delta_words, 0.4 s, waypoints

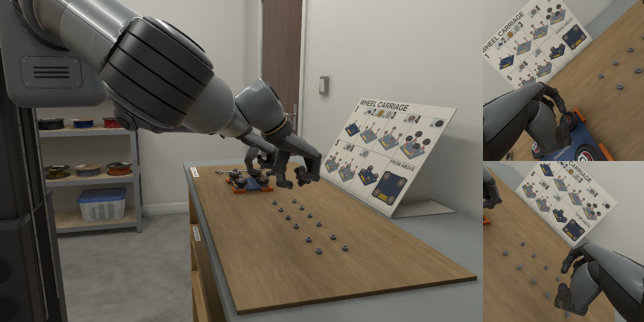R 122 244 763, 0 100 0, 93 0 38, 8, tips 17 29 108, 25 64 109, 6 43 75, -13 40 66. L 64 293 1031, -1 100 0, -99 -1 -12, 6, tips 17 -30 107, 25 -62 109, 6 -44 73, -13 -40 65. Base. Camera 1243, 0 23 97, 100 0 0

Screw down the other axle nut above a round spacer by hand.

R right 1 open 1t499499500i499500500m500500500r500500500 L left 2 tipaway 1 ccw 43 close 6t500497500i499507500m500500501r500500502 B500500500
